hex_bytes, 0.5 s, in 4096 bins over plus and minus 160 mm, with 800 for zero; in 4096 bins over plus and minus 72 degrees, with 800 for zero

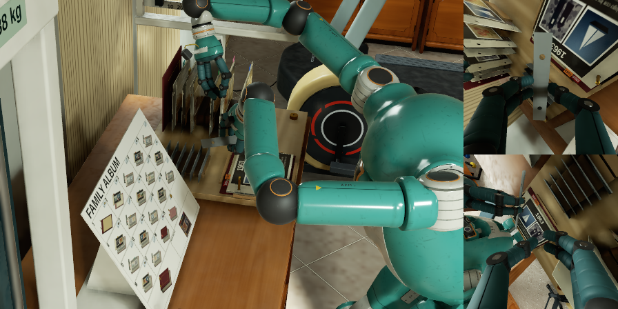R 13 901 1748, 30 87 -40, -63 49 60, 8, tips 0 -13 145, 12 12 146, -12 12 146. L 43 968 1624, -24 80 54, 28 59 -76, 20, tips 0 19 145, 12 -19 146, -12 -18 146. Base. Camera 1104, 3 53 85, 100 -5 0

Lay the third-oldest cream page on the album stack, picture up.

701B0451F69B759640F968007D882480080981480081381492F9AD72A678897953F43800800800800800800800800800800800800
